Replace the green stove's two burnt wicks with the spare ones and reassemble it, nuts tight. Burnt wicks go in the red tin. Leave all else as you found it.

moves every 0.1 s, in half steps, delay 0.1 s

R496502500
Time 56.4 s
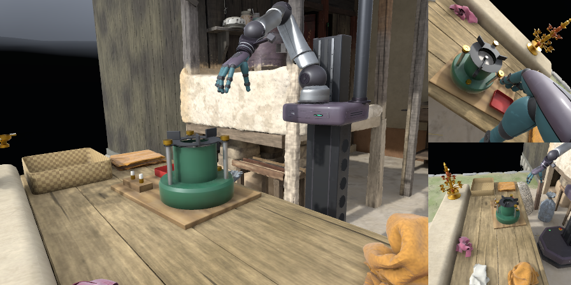C511 R524500515500600500424500435096t515488623i521606624m504606625r487607622l472604602e581418608

R496502500 B506501501
B518503501
B533506500
B545508499
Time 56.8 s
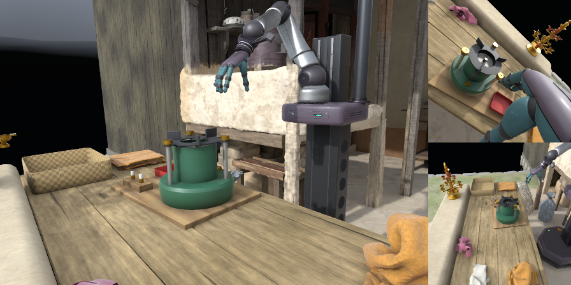C511 R519500510500600500424500435096t515488623i521606624m504606625r487607622l472604602e576418602

B551509499
B550509500
B543508500
B530506500
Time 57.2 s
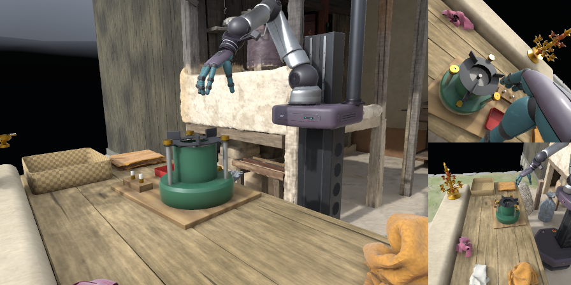C511 R503501492501600500424501434096t515488623i521606624m504606625r487607622l472604602e563418585

B515502499
hold
hold
hold
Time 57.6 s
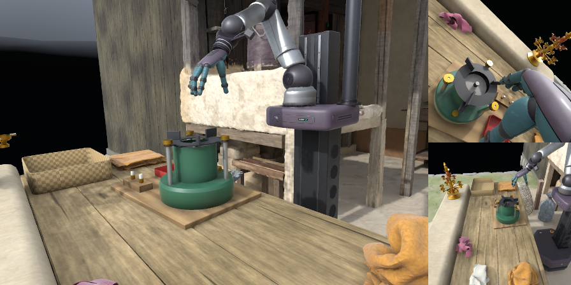C511 R502500490500600500424500435096t515488623i521606624m504606625r487607622l472604602e562417583

hold
hold
hold
hold
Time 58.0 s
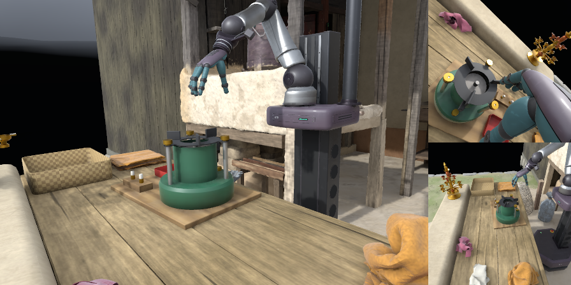C511 R502500490500600500424500435096t515488623i521606624m504606625r487607622l472604602e561417582

hold
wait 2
Re500510504
R502498501e501516507
Re503524508
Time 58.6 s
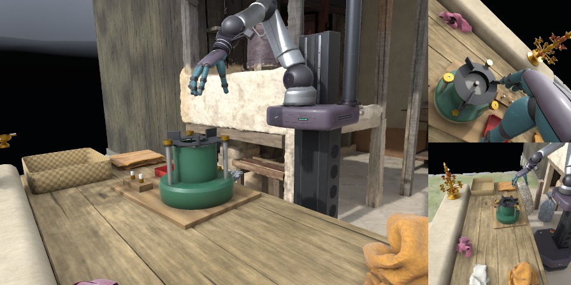C511 R502500490500600500424500435096t515488623i521606624m504606625r487607622l472604602e561419583

Re502526510
Re502530510
Re502534510
Re501538512
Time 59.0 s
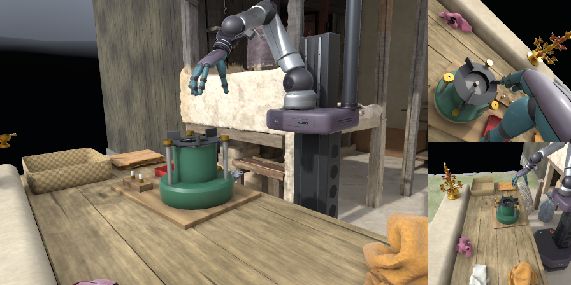C511 R502500490500600500424500435096t515488623i521606624m504606625r487607622l472604602e562424584

Re501542512
Re501546512
R500498500e502548510
Re502550510
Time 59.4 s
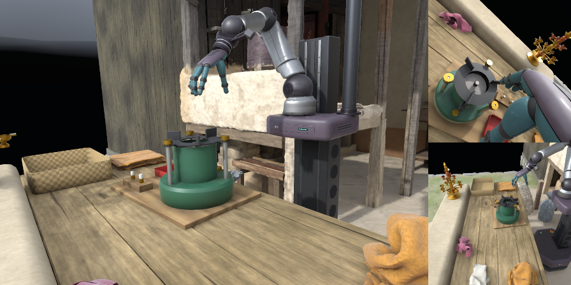C511 R502500490500600500424500435096t515488623i521606624m504606625r487607622l472604602e562431586

Re503552508
Re501554507
Re501554507
Re500554504
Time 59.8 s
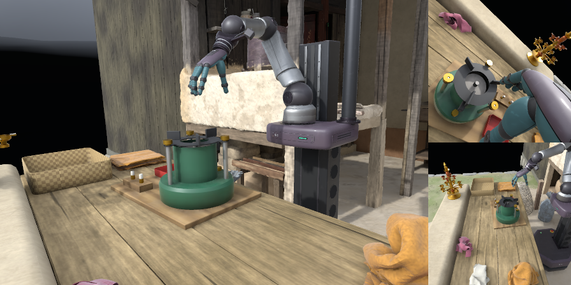C511 R502500490500600500424500435096t515488623i521606624m504606625r487607622l472604602e562441588

R502498501e501554503
Re500554500
Re500552500
Re499550497
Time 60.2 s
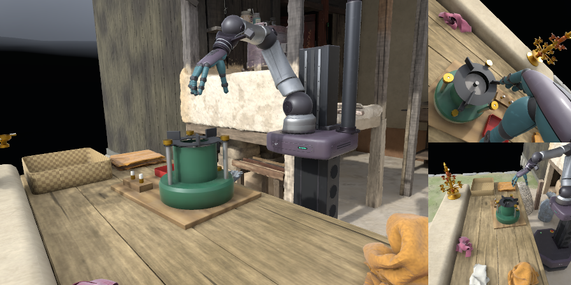C511 R502500490500600500424500435096t515488623i521606624m504606625r487607622l472604602e563450588

Re500548496
Re500548496
Re501548494
Re499548493
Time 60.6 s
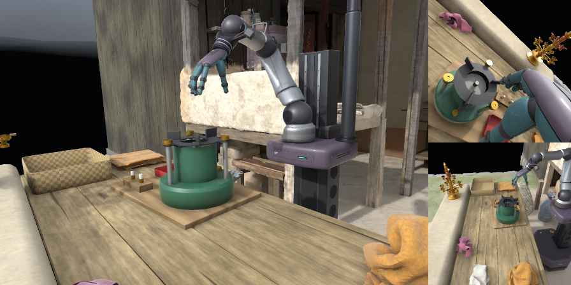C511 R502500490500600500424500435096t515488623i521606624m504606625r487607622l472604602e563459587

Re500546491
Re500546491
R502500501e501546489
Re499546488
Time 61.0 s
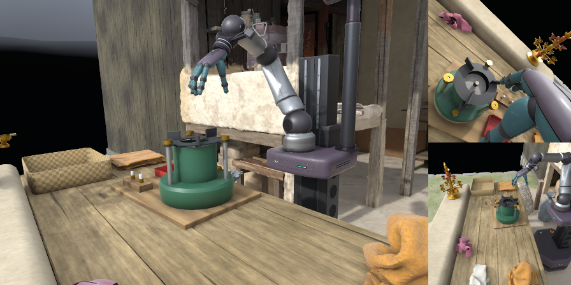C511 R502500490500600500424500435096t515488623i521606624m504606625r487607622l472604602e563467586

Re500544487
Re500544487
Re500538487
Re499532488
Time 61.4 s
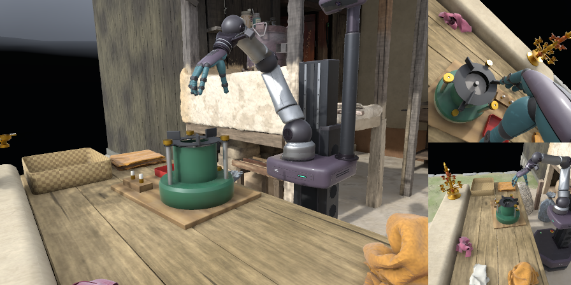C511 R502500490500600500424500434096t515488623i521606624m504606625r487607622l472604602e562475584

Re501526489
Re500522491
R500502500e502518492
Re501516494
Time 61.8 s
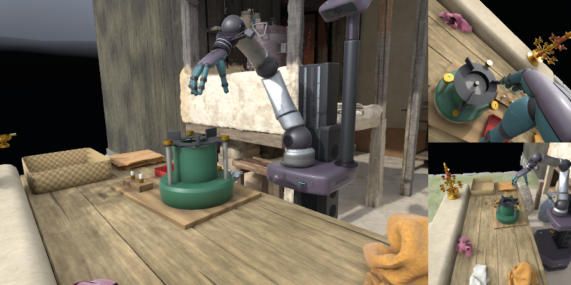C511 R502500490500600500424500435096t515488623i521606624m504606625r487607622l472604602e562479582

hold
hold
hold
hold
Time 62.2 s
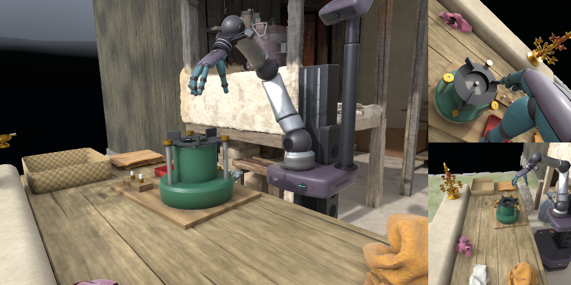C511 R502500489500600500424500434096t515488623i521606624m504606625r487607622l472604602e562480581

hold
Ri498500500m500487500r500495501
Ri496500500m500461491r500472499l501485506
Ri495500500m501444468r501440477l505454502
Rm502454454r502442452l507437477
Ri498500500m502478460r505467448l506454454
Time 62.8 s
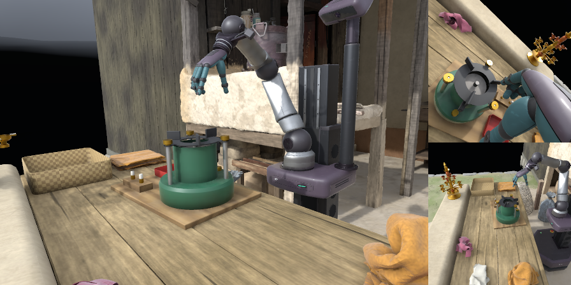C511 R502500490500600500424500435077t515488623i517605624m505556605r485558610l473571608e562480581

Rr502493468l504483460
Rl501499481
Rr500500497l500501494
R503502495500504500500t500509501i500491501l501500496
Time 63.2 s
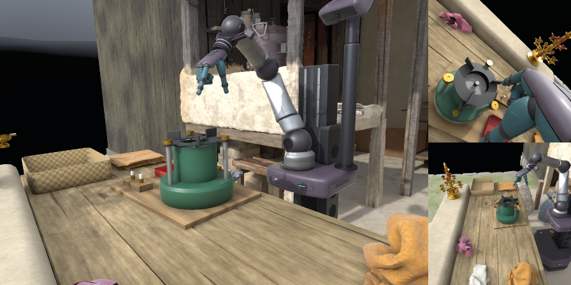C511 R502500490500600500424500435072t515488623i515605624m506544575r490540567l478539563e563480581

R507512481500514500500t500512501i500489501
R512520464500526500500t500514501i500486501
R516528448500536500500t500512500i500487500
R517530440500540500500t500513500i500487500e531474433
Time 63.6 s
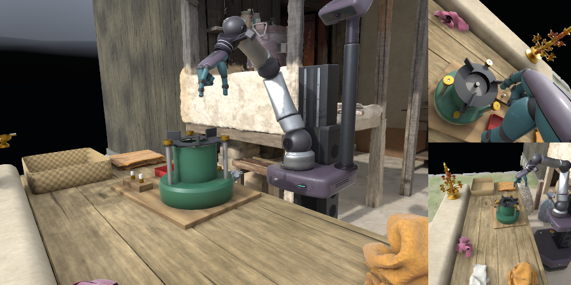C511 R503503486501600500418500442051t515501624i515591625m506544574r490540566l479539560e567477575

R518532438500542500500t500513500i500488500e530476426
R518532438499542502500t500512500i500488500
R518532438499542502500t500510500i500494500
R518534438500542500500t500507500i500495500
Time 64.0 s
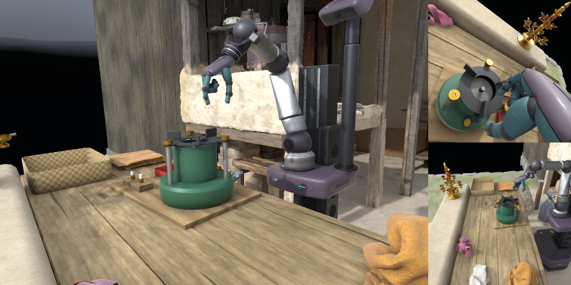C511 R506509474501600500406501465028t515516624i515575625m506544574r490540566l479539560e574472561

R517530440500542500500t500502500i500497500e639486335
R518526442499540502500t500502500e637504330
R514526447499538502500t500506499i500493499m500500499r500500499l500500499e598520352
R510524456499530502500t500501500i499499500m499500500r500501500
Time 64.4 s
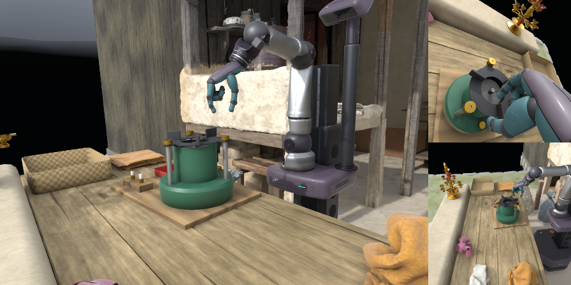C511 R509514463500600500401500490022t515521624i516572625m506544574r490540566l479539560e596471533

R506516474500518500500
R502506490500508500500
Rt500499500i500501500
Rm501500500
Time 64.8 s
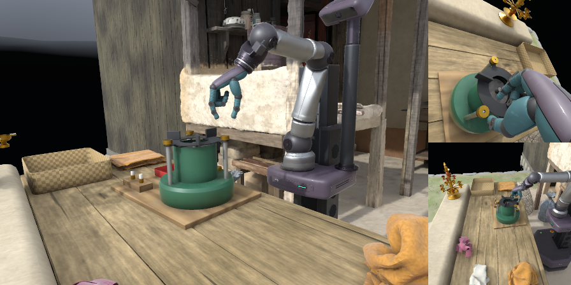C511 R510517458500600500400500501020t515522624i515571625m506544574r490541566l479539559e599473525

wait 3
R500498504
R501498507
hold
R500498504
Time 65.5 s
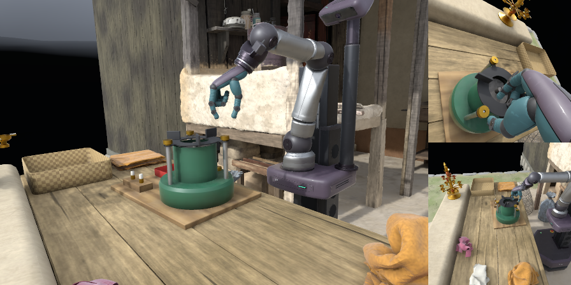C511 R510516459500600500400500501020t515522624i515571625m507544574r490541566l479539559e599473525

hold
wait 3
R502494505499500502500
R504488506
R507482508496500503500
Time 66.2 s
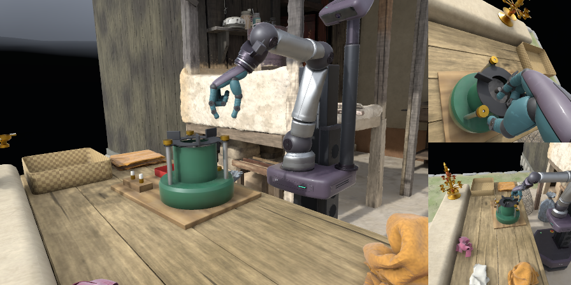C511 R510516459500600500400500501020t515522624i515571625m507544574r490541566l479539559e599473526

R509478509496500503500e505496518
R511474510494498504500e508496521
R510472511494498504500
R512470512494498504500
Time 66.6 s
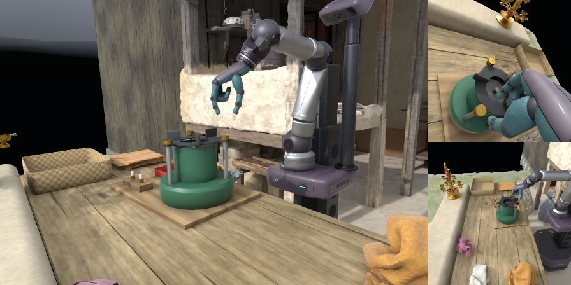C511 R512512460498600497400498500020t515522624i515571625m507544574r490541566l479539559e600472530

R510468516494500504500
R508468517494500504500
R508470517493500501500
R505474518493500501500e489494532
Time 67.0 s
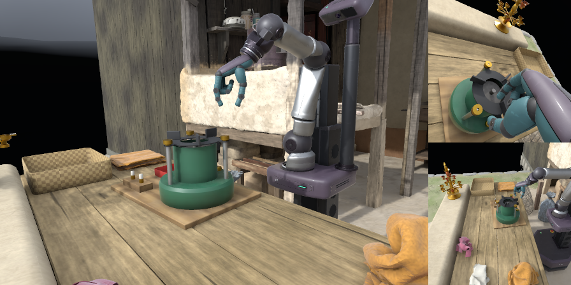C511 R513507462495600494400495500020t515522624i515571625m507544574r490541566l479539559e599471536

R503478517494500499500e485494533
R500484515e478494534
R496490514496500498500e472496531
R493496510496500498500e469496528
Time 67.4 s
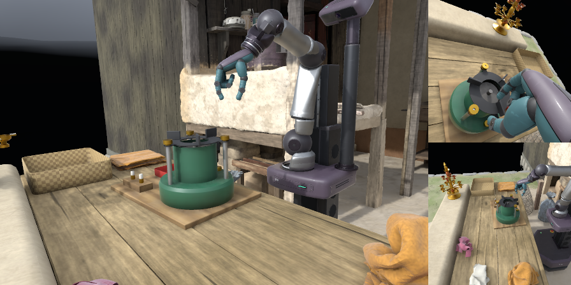C511 R514503464495599490400495500020t515522624i515571625m507544574r490541566l479539559e596470542

R492502507497500496500e467498522
R489508504500502496500e464498516
R488514501e462498511
R488518497502500496500
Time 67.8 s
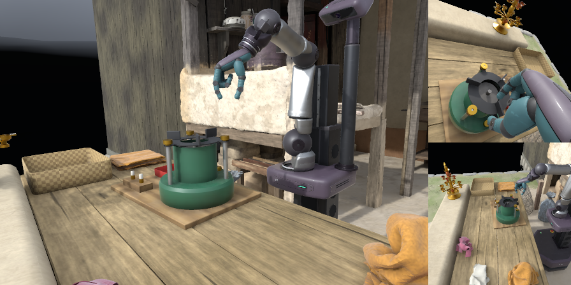C511 R512504465497599489400498501020t515522624i515571625m507544574r490541566l479539559e590470546

R490522493504500495500
R491526491506500496500
R492526489505500498500e468500492
R495526487507500499500e475502488
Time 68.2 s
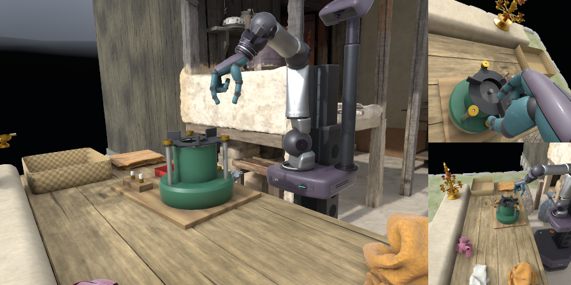C511 R511508463500600492400500501020t515522624i515571625m507544574r490541566l479539559e583470546

R496526485507500499500e478502485
R498526486507500499500e479502484
R497522488506500501500e483502485
R498520490506500501500e486502487
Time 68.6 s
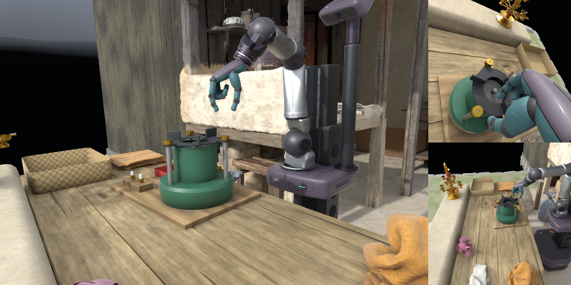C511 R510513461500600496400500501020t515522624i515571625m507544574r490541566l479539559e580470543

R500516491e490502489
R501512494504500500500e493500490
R502508496
R501506498
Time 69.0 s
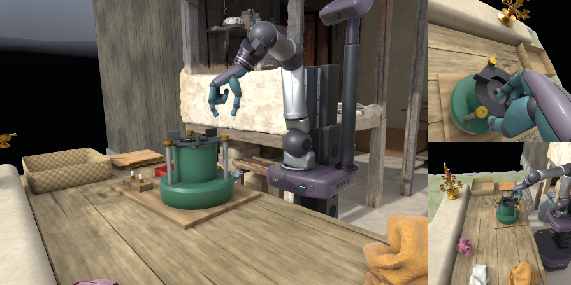C511 R510516459500600499400500501020t515522624i515571625m507544574r490541566l479539559e578470541

hold
hold
hold
R498514504
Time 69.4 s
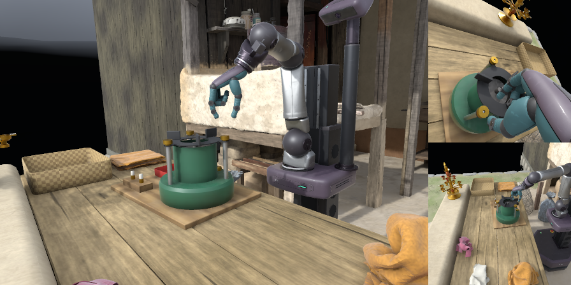C511 R510517459500600500400500501020t515522624i515571625m507544574r490541566l479539559e578470541

R497530505
R497542505
R498544504
R499544502
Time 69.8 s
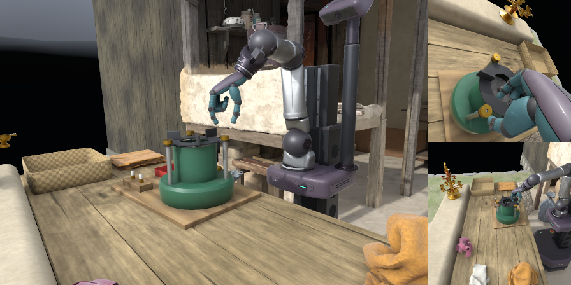C511 R509523459500600500400500501020t515522624i515571625m507544574r490541566l479539559e578470541

R499542502
R501540503
R501538503
R501524503
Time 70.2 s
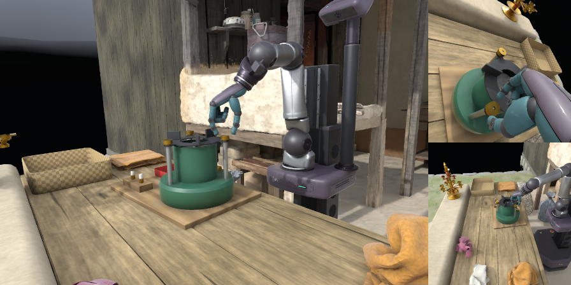C511 R509530459500600500400500501020t515522624i515571625m507544574r490541566l479539559e578470540

R501512503
hold
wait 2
Rt500505500i500496500
R499500502
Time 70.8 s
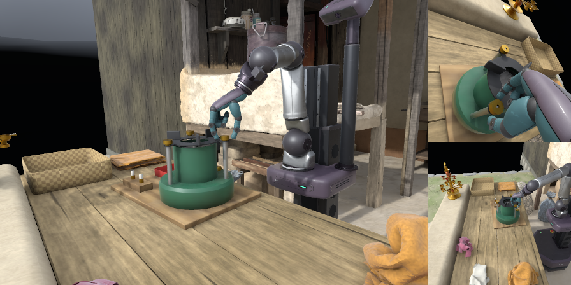C511 R509532459500600500400500501020t515522624i515571625m507544574r490541566l479539559e577470540

Ri500496500
Rt500504500i500496500
Rt500504500i500496500
Rt500499500i500495500
Rt500504499i500496499
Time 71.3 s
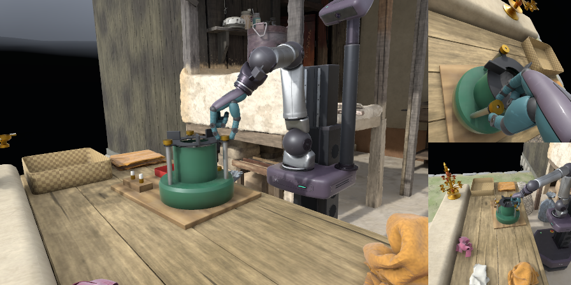C511 R509532459500600500400500501012t515527624i515565626m507544574r490541566l479539559e577470540

R501500503t501511497i501490497m500500497r500500497l500501498
Rt501518495i502485495l501500497
Ri502485495m500500497r500500497l501500497
Rt502517495i503484495m500500497r500500497l501500498
R501498503500494500500m500500497r500500497l500500498
R501498503500462500500t501517495m500500497r500500497l500500498
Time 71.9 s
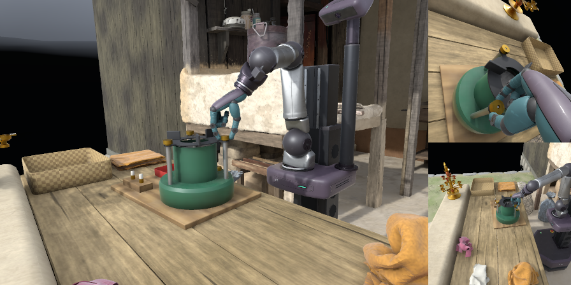C511 R509532459500600500400500500010t515529624i516565625m507544570r490541562l479539556e577470540

R501500503500428500500m500500497r500500497l500500498
R501500503500408500500
R501500503500404500500m500500497r500501497l500501498
R500500504500406500500
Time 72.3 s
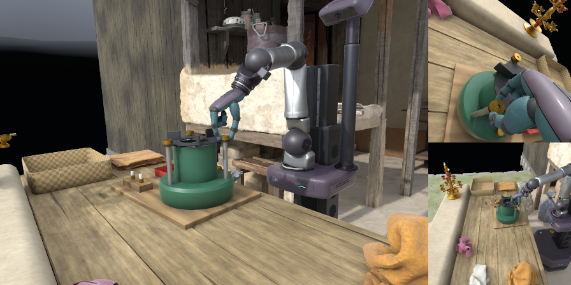C511 R510532459501600501408501460010t516529624i516565625m507544567r490540559l479539553e584470545

R498500504497406501500m500500497
R498500504497406501500i502483495m500501498r499501499l500501499
R499500502498402499500
R499500502498404499500
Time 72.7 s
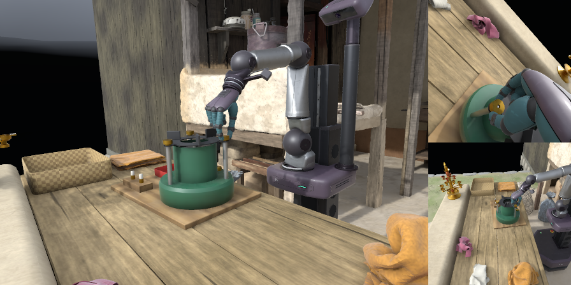C511 R510532459500600501444500417010t516529624i516565625m507545563r490542557l478541552e584470545

R499498502498432499500r500501499l500501499
hold
hold
R500500500
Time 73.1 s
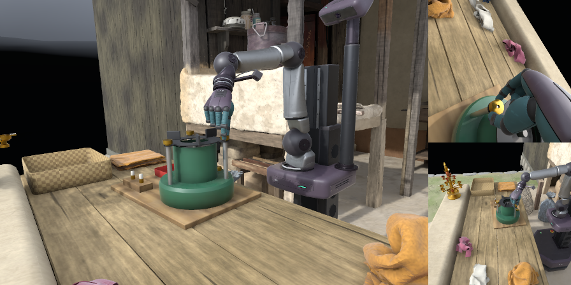C511 R509532459500600500478500402011t516529624i516564625m507545563r490543556l478542551e579470544

hold
Rt500512497i502488497
Rt500504499i500497499
R499498502t500499500i500502500
Rt500499500i500502500
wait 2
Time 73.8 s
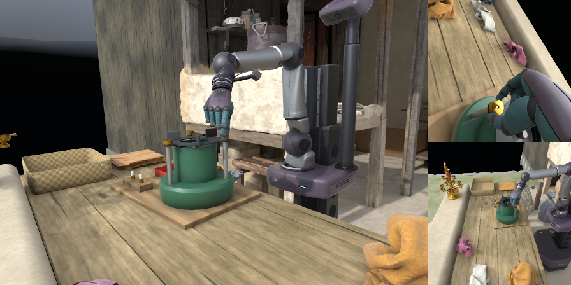C511 R509532459500600500478500402014t517526624i516567626m507545563r490543556l478542551e578470544

R500498500
R494498495
R484498488
R472498480t499501499
R470498484t499503499
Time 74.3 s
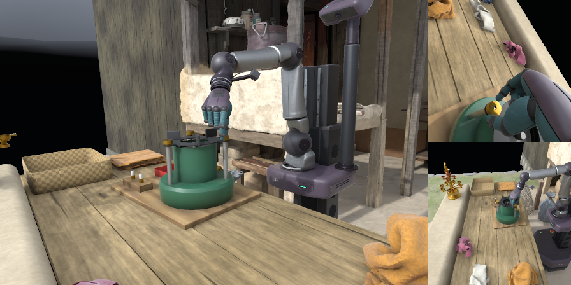C511 R507532457500600500478500402020t517521625i516567626m507545563r490543556l478542551e575470543

R487498518t499507499
R509498551t500509498
R522498543t500508499
R525498514t500501500m500499504r500500503l500498503
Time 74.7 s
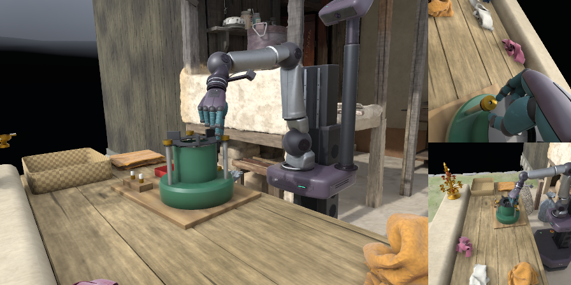C511 R506532462500600500478500402013t516528623i515568626m507545563r490543556l478542550e578470544

R528500491t500498501m500499505
R537500491m500499505r500500503l501499503
R543500507
R537500511i501494499r500499501l501500502
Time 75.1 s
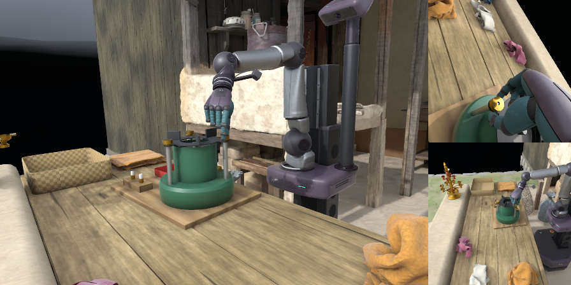C511 R511532461500600500478500402016t516527624i515572626m507544569r490543559l478540554e582470545

R516500481i501492499r500499501l500500501
R492500452i501492498
R479500459i500497499r500499501l500500501
R477500492i499501500m499500502r500499503l501499502
